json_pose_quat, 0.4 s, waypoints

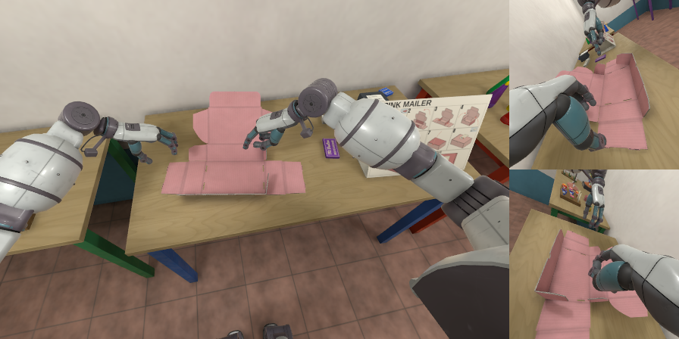R 603 -142 954, 1 0 -100, 49 87 0, 0, tips 44 96 117, 40 136 150, 7 50 80. L 664 240 919, 5 -15 -99, -25 96 -15, 72, tips 21 -12 153, 30 -104 154, 6 -104 154. Base. Head -9 54. Camera 110 -12 1532, 58 -9 -81, -16 -99 0
{"right": {"position": [0.603, -0.142, 0.954], "rotation": [0.003, 0.253, 0.967, 0.001], "gripper": 0.000, "thumb": [0.044, 0.096, 0.117], "index": [0.040, 0.136, 0.150], "middle": [0.007, 0.050, 0.080]}, "left": {"position": [0.664, 0.240, 0.919], "rotation": [0.013, -0.129, 0.989, -0.075], "gripper": 0.072, "thumb": [0.021, -0.012, 0.153], "index": [0.030, -0.104, 0.154], "middle": [0.006, -0.104, 0.154]}, "base": [0.000, 0.000, 0.000], "head": [-0.163, 0.947]}

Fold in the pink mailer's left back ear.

{"right": {"position": [0.603, -0.142, 0.952], "rotation": [0.002, 0.253, 0.967, 0.000], "thumb": [0.044, 0.096, 0.118]}, "left": {"position": [0.672, 0.275, 0.910], "rotation": [0.013, -0.128, 0.988, -0.081], "thumb": [0.021, -0.011, 0.153], "index": [0.030, -0.103, 0.155], "middle": [0.005, -0.103, 0.155]}}
